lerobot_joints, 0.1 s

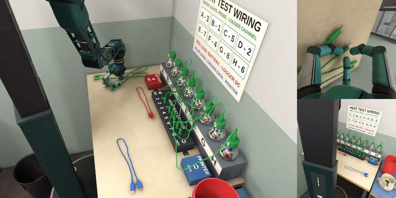R joints -45 16 67 -9 -94 -100, 264 265 17, -55 16 -82, -62 58 52, 20, tips 0 -18 137, 16 9 137, -16 9 137. Torso joints 777. Base. Camera -55 -745 797, 39 65 -65, 86 -51 1
{"j1.pos": -45.5, "j2.pos": 15.5, "j3.pos": 67.0, "j4.pos": -9.5, "j5.pos": -94.0, "j6.pos": -99.9, "grip.pos": 13, "thumb_x.pos": 0.0, "thumb_y.pos": -17.9, "thumb_z.pos": 136.8, "index_x.pos": 15.8, "index_y.pos": 9.1, "index_z.pos": 136.5, "middle_x.pos": -16.1, "middle_y.pos": 9.3, "middle_z.pos": 136.6, "t1.pos": 777.3, "forward.pos": 0.0, "left.pos": 0.0, "turn_left.pos": 0.0}

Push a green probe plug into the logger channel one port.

{"j1.pos": -50.9, "j2.pos": 22.1, "j3.pos": 54.9, "j4.pos": -17.5, "j5.pos": -96.4, "j6.pos": -93.3, "grip.pos": 14, "thumb_x.pos": 0.0, "thumb_y.pos": -18.5, "thumb_z.pos": 136.3, "index_x.pos": 15.8, "index_y.pos": 9.7, "index_z.pos": 136.7, "middle_x.pos": -16.6, "middle_y.pos": 9.7, "middle_z.pos": 136.1, "t1.pos": 777.3, "forward.pos": 0.0, "left.pos": 0.0, "turn_left.pos": 0.0}
